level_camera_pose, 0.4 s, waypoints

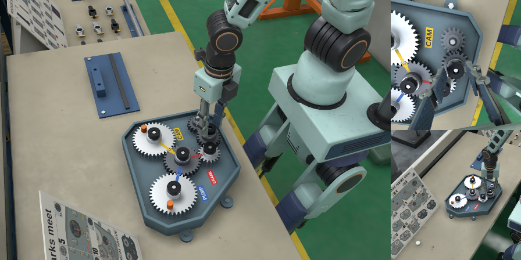R 90 727 653, 0 100 0, 71 -1 70, 40. Base. Camera 828, 5 75 65, 100 -7 0
R522682413500600500571499570040 B500500500

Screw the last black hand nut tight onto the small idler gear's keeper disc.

R522682413500600500571499570018
